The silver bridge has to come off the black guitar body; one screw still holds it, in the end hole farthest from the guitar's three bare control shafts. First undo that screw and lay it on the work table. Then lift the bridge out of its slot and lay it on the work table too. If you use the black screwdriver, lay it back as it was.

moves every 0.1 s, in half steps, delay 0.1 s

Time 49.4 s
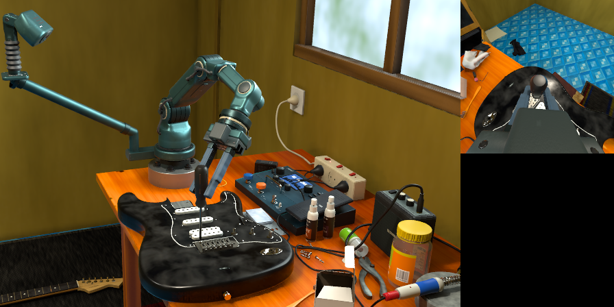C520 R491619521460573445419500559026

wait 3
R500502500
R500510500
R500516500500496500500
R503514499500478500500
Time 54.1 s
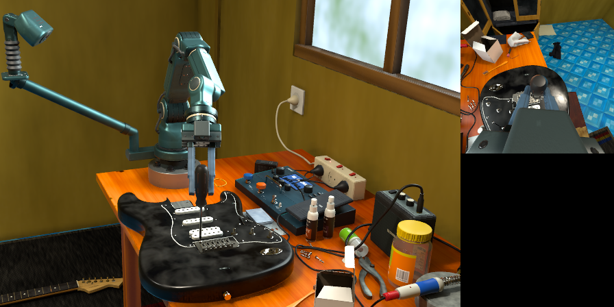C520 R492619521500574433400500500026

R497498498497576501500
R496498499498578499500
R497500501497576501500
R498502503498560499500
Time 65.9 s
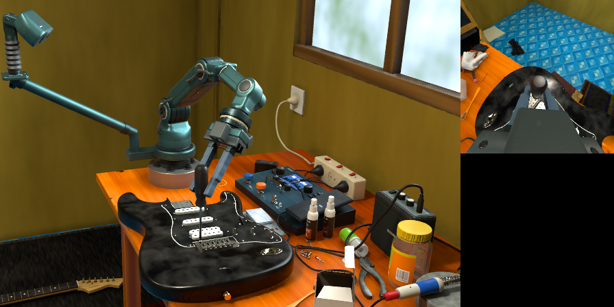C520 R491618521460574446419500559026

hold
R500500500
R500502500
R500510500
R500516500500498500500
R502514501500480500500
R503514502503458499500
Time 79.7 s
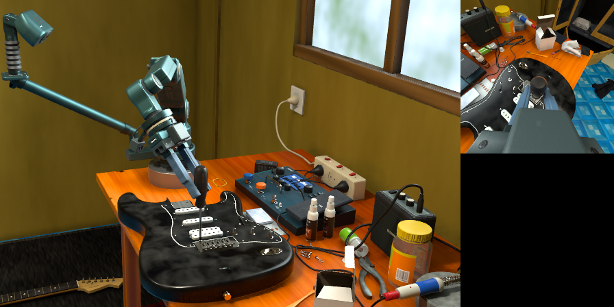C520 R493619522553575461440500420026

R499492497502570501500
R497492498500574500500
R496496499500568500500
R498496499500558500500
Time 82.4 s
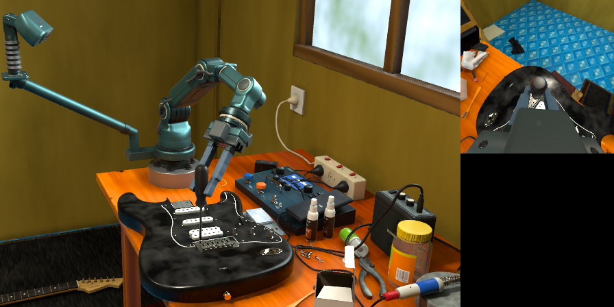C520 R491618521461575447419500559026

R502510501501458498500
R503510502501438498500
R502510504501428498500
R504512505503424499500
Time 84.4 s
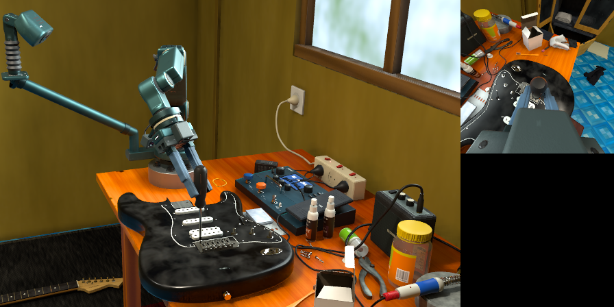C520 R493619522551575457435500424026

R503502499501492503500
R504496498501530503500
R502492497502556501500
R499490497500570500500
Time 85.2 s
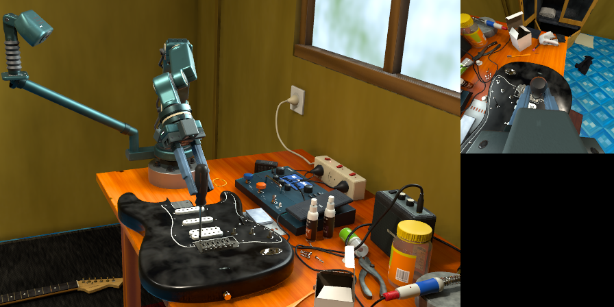C520 R492618521531576443412500453026

R498498499498546499500
R498498499498542499500
R500498500500540500500
R501498498500540500500
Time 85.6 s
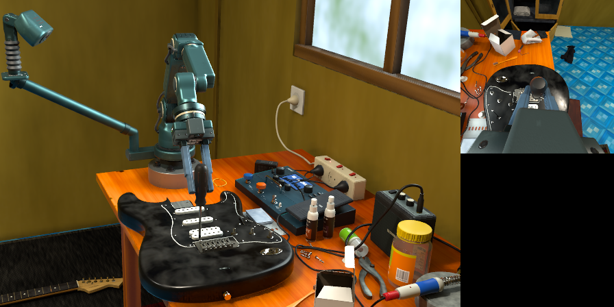C520 R492617521515576436403500477026

R498500499500542500500
R498500499498548499500
R498500499498558499500
R497498498498568499500
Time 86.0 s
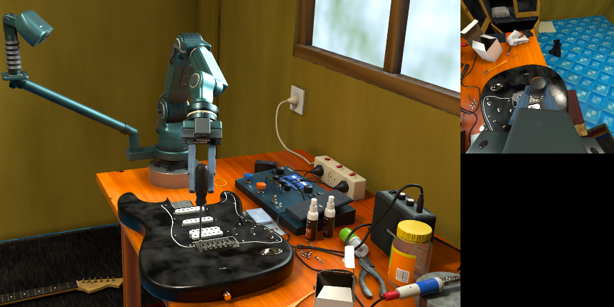C520 R492617521501576435400499497026

R496498499498578499500
R496498499498578499500
R496498499497572501500
R497500501498556499500
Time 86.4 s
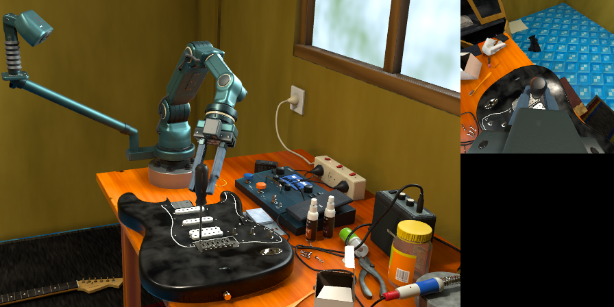C520 R492617521472576441409500542026

R499502502500534500500
hold
hold
hold
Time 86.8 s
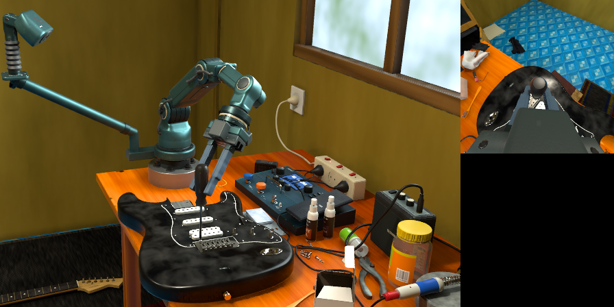C520 R491617521461576447419500559026

hold
R500500500
R499502502
R499510502
R500516500500496500500
R501514498500480500500
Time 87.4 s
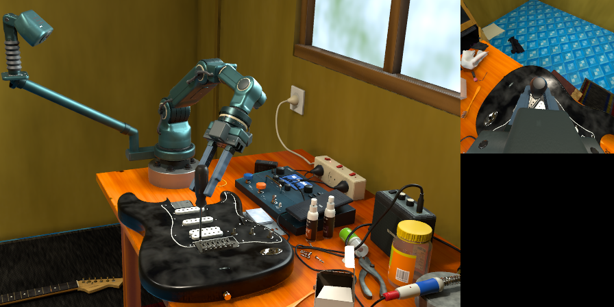C520 R491618521461575447419500559026

R503510499501460498500
R503510502501440498500
R503510502501428498500
R505512503503424499500
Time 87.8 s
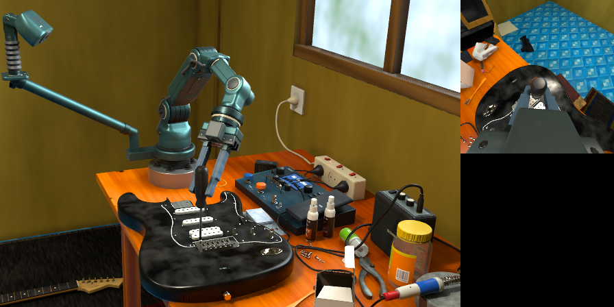C520 R492618521477575438406500534026

R504512505503426499500
R502512504503434499500
R502512504503444499500
R501512503504454501500
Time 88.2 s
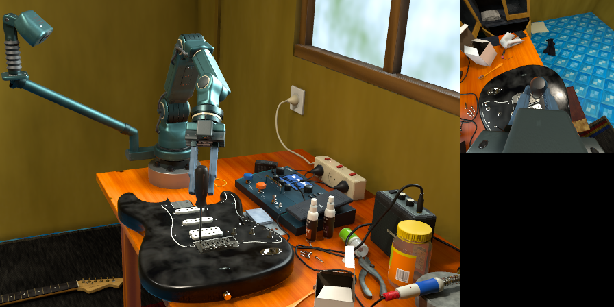C520 R492618521502575434400500497026

R501512503503458502500
R501512503503460502500
R501512503503460502500
R501512503503458502500
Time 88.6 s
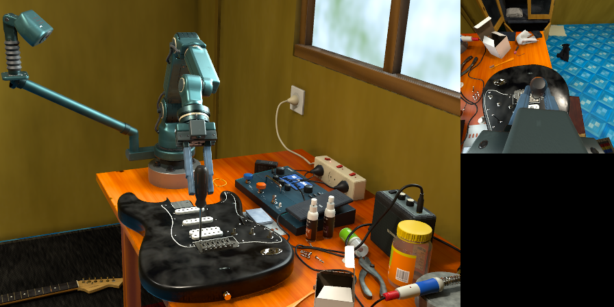C520 R492618521517575436403500475026

R501512503503456502500
R501512503503450502500
R502512504503442502500
R502512504502432504500
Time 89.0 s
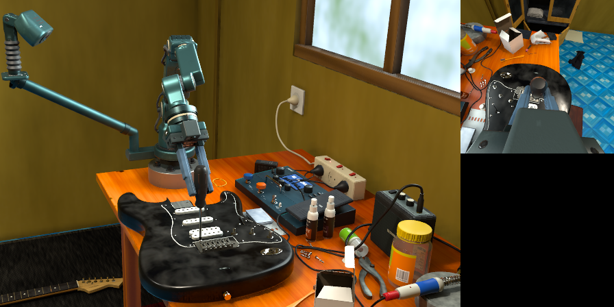C520 R492618521533575443413501451026

R502512504501424503500
R502510504501424503500
R501510506501432503500
R502506504501462503500
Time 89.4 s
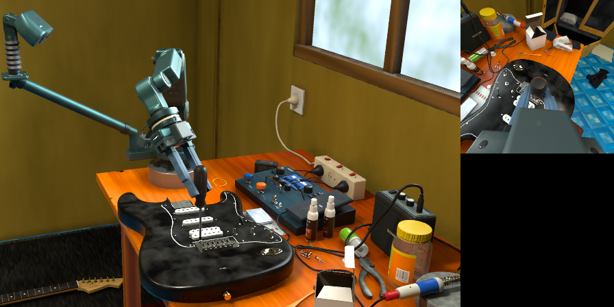C520 R493618522553575460439501421026

R502502501501496503500
R504496498501532503500
R502492497501556503500
R499490497502570501500
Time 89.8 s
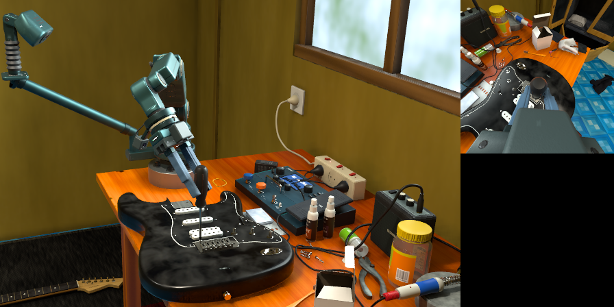C520 R493618521550576459436500423026

R497492498500572500500
R496496499500566500500
R498498499500558500500
R498498499498550499500
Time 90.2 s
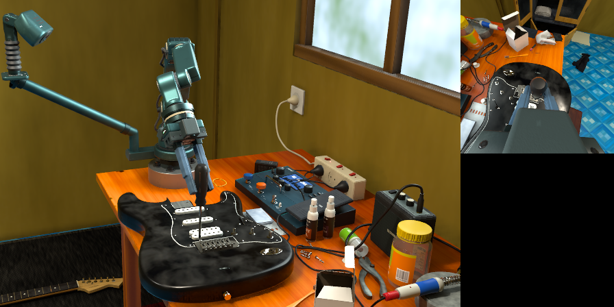C520 R492617521530576443412499453026

R498498499498546499500
R498498499498542499500
R500498500498540499500
R498498499500540500500
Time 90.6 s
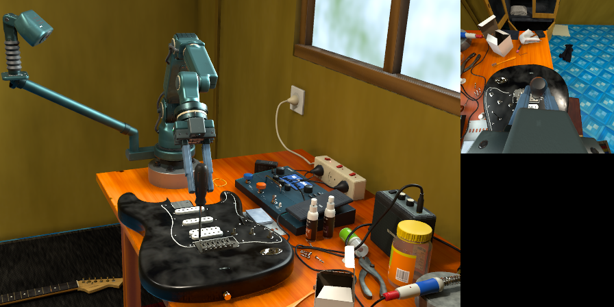C520 R492617521514576437403499477026

R498500499500544500500
R498500499500552500500
R498500499498560499500
R497498498498570499500
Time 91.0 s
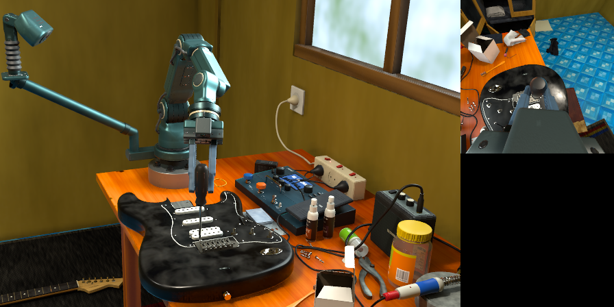C520 R492617521495576436400499507026

R496498499498576499500
R496498499498576499500
R497498501498570499500
R497500501498552499500
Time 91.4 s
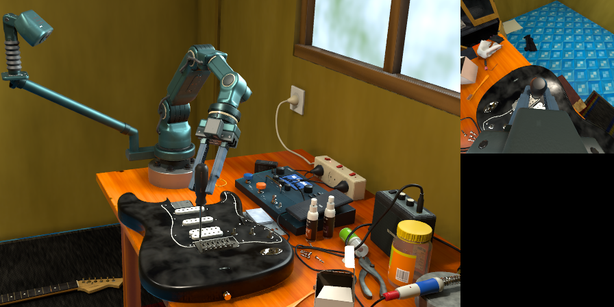C520 R491617521469576443412500547026

R499502502498532499500
hold
R500500500500504500500
hold
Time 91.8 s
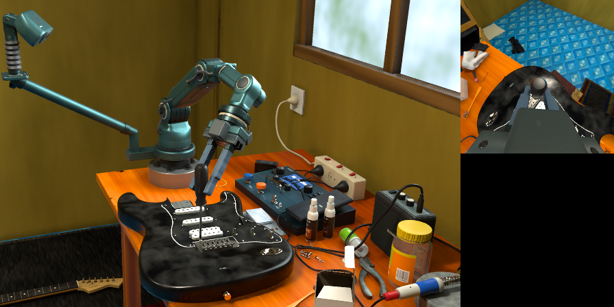C520 R491617521462576447419500559026

hold
R500500500
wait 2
R500500500
R500504500
R500510500
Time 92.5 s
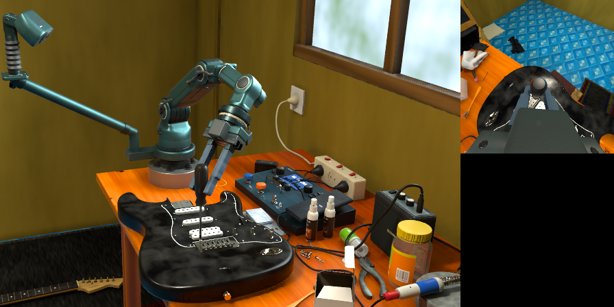C520 R491617521462576447419500559026

R500516500500496500500
R502514501500478500500
R503510499500456500500
R504510501500436500500
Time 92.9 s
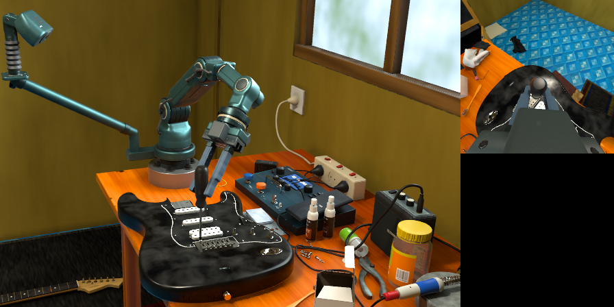C520 R491618521467576444414500551026

R503510502503426499500
R505512503503424499500
R502512504503428499500
R502512504503436499500
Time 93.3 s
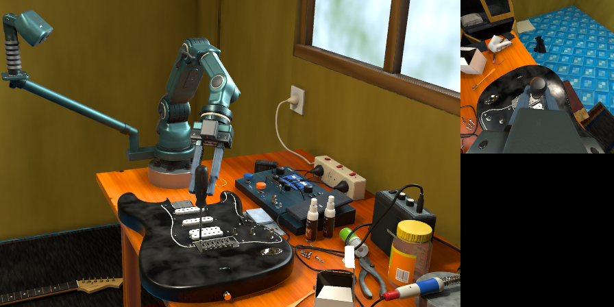C520 R492618521492575435401500512026

R502512504503446499500
R502512504503454502500
R501512503503458502500
R501512503503458502500
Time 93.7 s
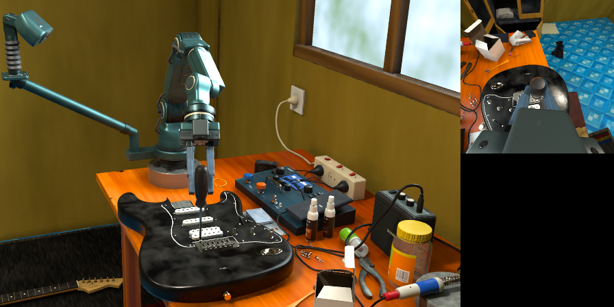C520 R492618521509575435401500487026

R501512503503458502500
R501512503503456502500
R501512503503454502500
R501512503503448502500
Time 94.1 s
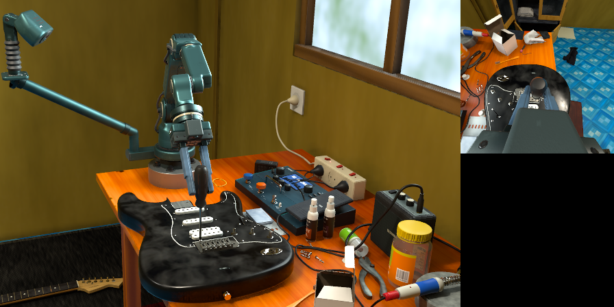C520 R492618521523575438406501465026

R502512504502440504500
R502512504502430504500
R502512504501424503500
R502510504501426503500
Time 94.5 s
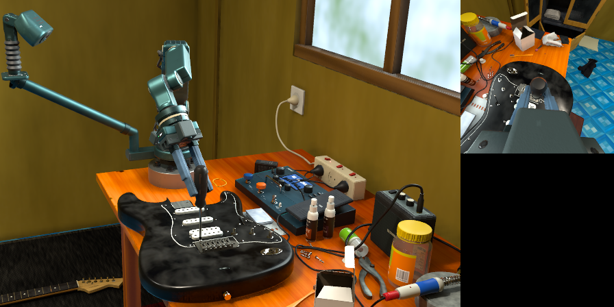C520 R493618521542576450423501437026

R501510506501438503500
R502506504501468503500
R502500501501502503500
R501494498501538503500
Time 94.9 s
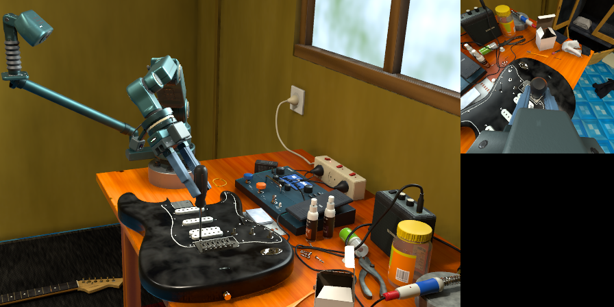C520 R493618522555575464444500417026

R501490498501560503500
R499490497502572501500
R497494498500572500500
R497498498500564500500
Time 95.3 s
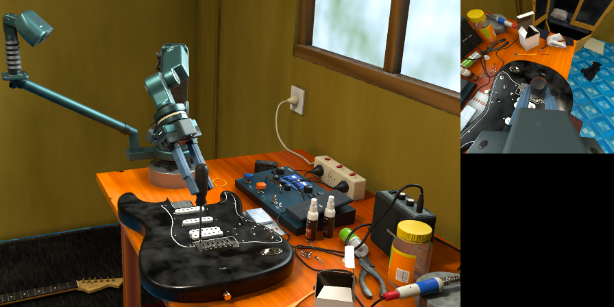C520 R493617521536577447418500443026

R498498499500556500500
R498498499500550500500
R498498499498546499500
R498498499498542499500
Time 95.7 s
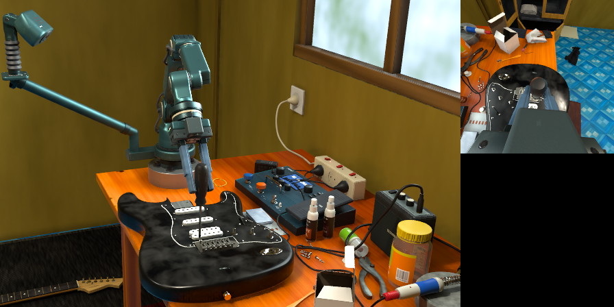C520 R492617521519577439405499470026

R500498500498540499500
R501498498498542499500
R498500499500546500500
R497500498500554500500
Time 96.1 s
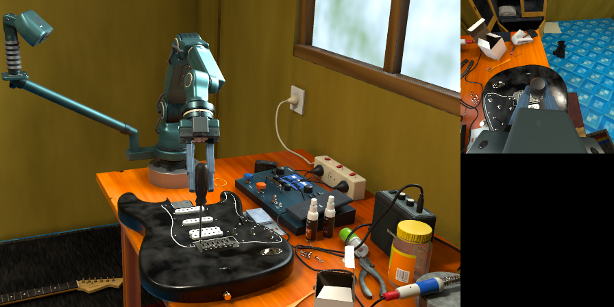C520 R492617521504576436400499493026

R497500498498562499500
R497498498498572499500
R496498499498576499500
R496498499498574499500
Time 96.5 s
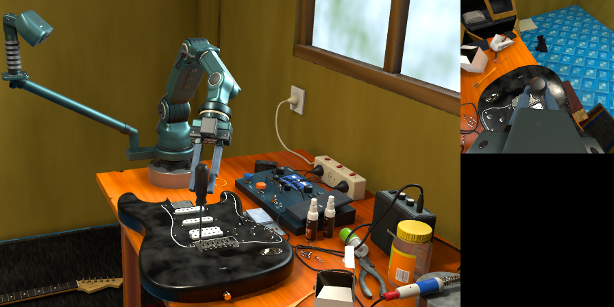C520 R492617521480576439405499530026

R496500502497568501500
R499502502498548499500
hold
R499500502500510500500
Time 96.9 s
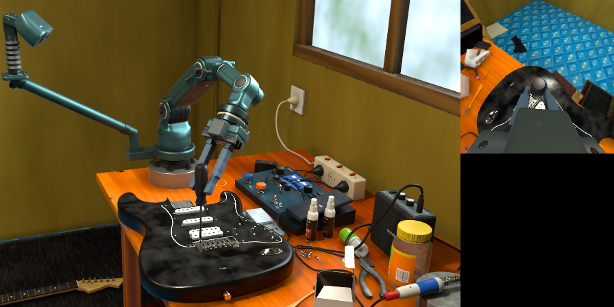C520 R491617521463576447418500557026

hold
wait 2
R500502500
R498504499
R498510499
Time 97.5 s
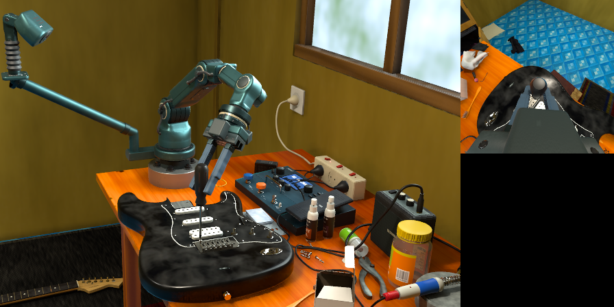C520 R491617521461576448419500559026

R500516500500496500500
R503514499500478500500
R504514501501458498500
R504514501503438499500
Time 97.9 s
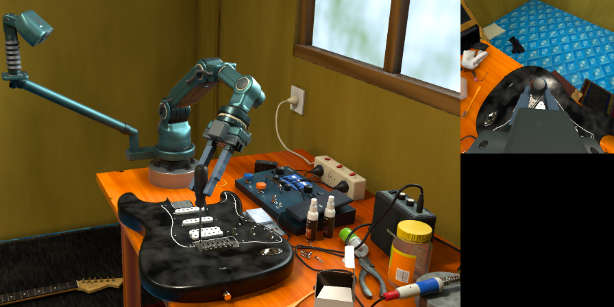C520 R491618521463575446418500557026

R503514502501428498500
R505514503503424499500
R505514503504428498500
R503514502504436501500
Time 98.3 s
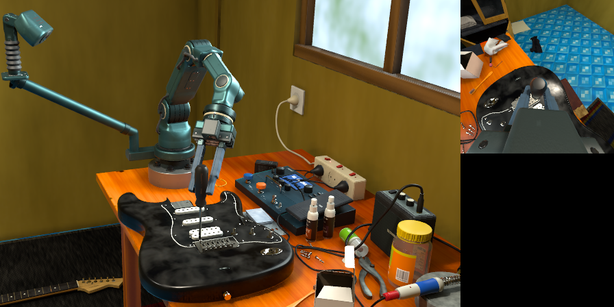C520 R492618521488575435402500518026

R502514504504444501500
R502514504503452499500
R501514503503456499500
R501514503504458501500
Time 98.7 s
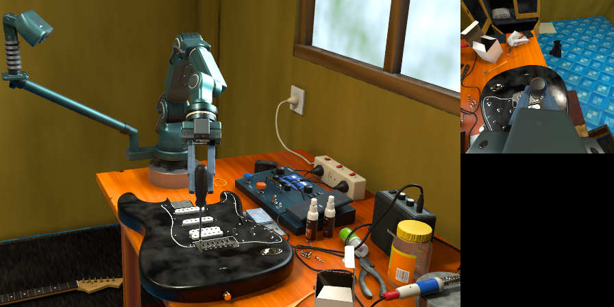C520 R492618521506575435400500490026

R501514503503458502500
R502516504503458502500
R502516504503454502500
R502516504503448502500
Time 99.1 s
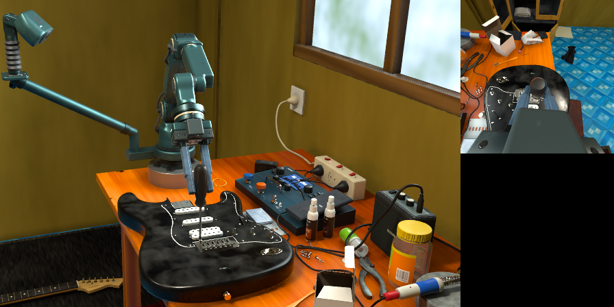C520 R492618521523575438406500466026

R502514504503440502500
R504514505502430504500
R504514505502424504500
R504514505501426503500
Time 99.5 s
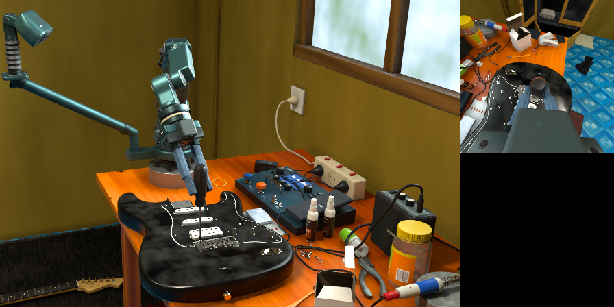C520 R493618521542575449422501437026

R502514504501436503500
R503508502501466503500
R503504499501500503500
R504498498501534503500
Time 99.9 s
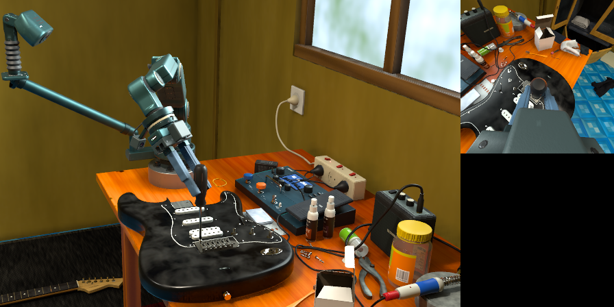C520 R493618522554576464444500417026

R502494497502558501500
R499494497500570500500
R497494498500572500500
R496496499500566500500
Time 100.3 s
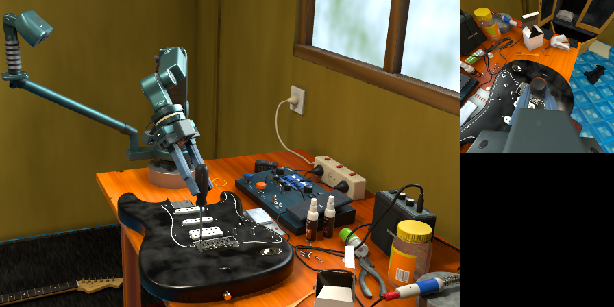C520 R493617521543577452425500434026

R497496498500558500500
R498498499500550500500
R498498499498546499500
R500498500498542499500
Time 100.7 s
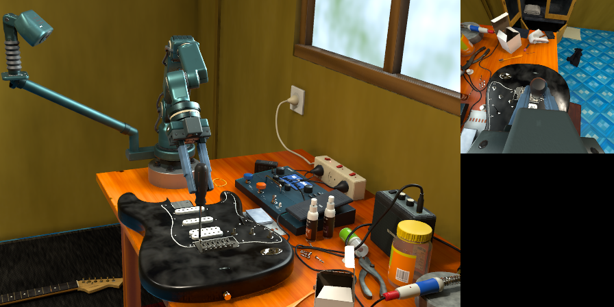C520 R492617521521577440406500467026

R498498499498540499500
R498498499500542500500
R498500499500546500500
R498500499500554500500
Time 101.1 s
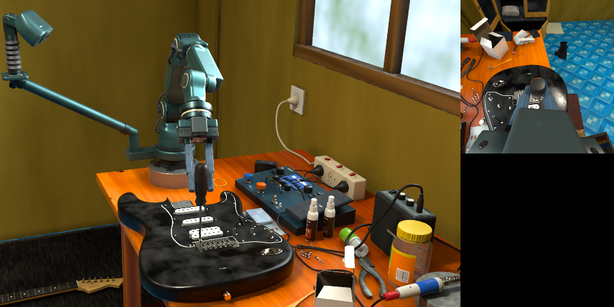C520 R492617521506577436401499489026

R498500499498560499500
R496498499498570499500
R496498499498576499500
R496498499498576499500
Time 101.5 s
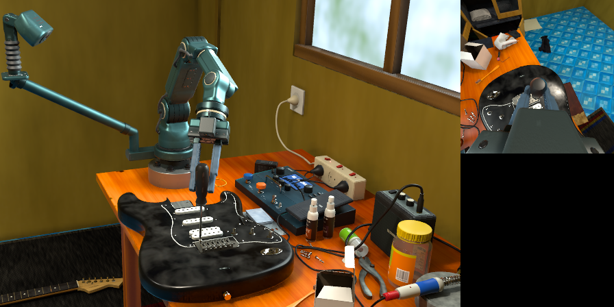C520 R492617521484577438403499524026

R496500499497570501500
R497502501498550499500
R499502502
R501500503500510500500
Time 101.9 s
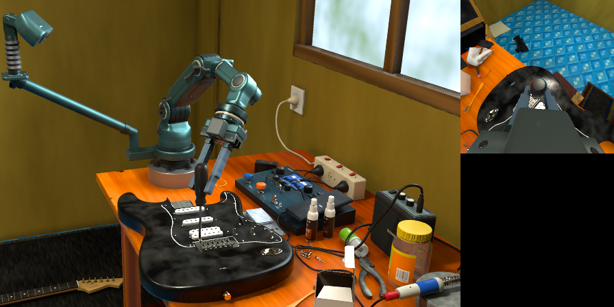C520 R491617521463576447418500557026

hold
hold
hold
R498500499501500498500
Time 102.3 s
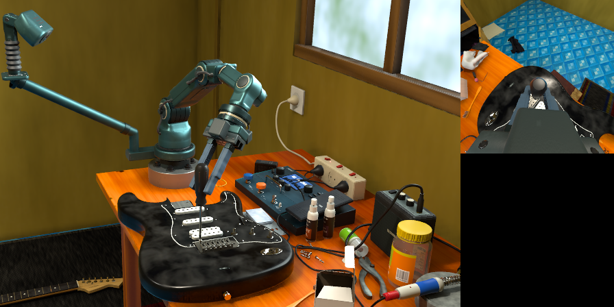C520 R491617521462576448419500559026

hold
hold
R499504502
R499510502
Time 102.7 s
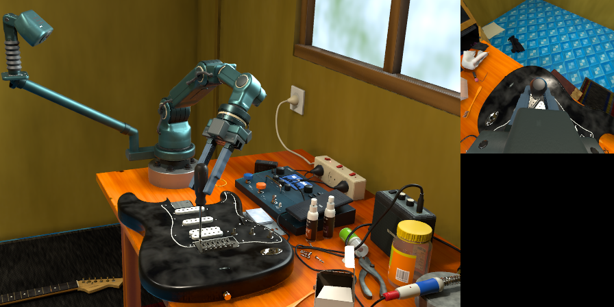C520 R491617521462577448419500559026

R500516500500496500500
R503514499502480501500
R503510499502458501500
R503510499502438501500
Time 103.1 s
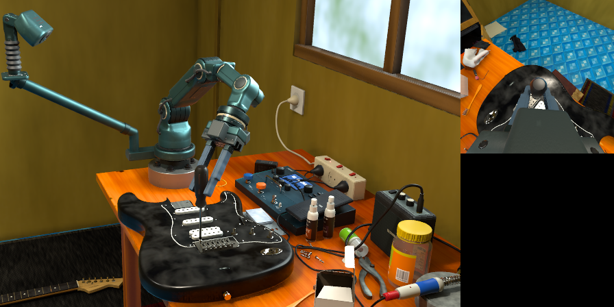C520 R491618521465577446416500555026

R503510502501424498500
R503510502500420500500
R505512503502422501500
R503512502502432501500
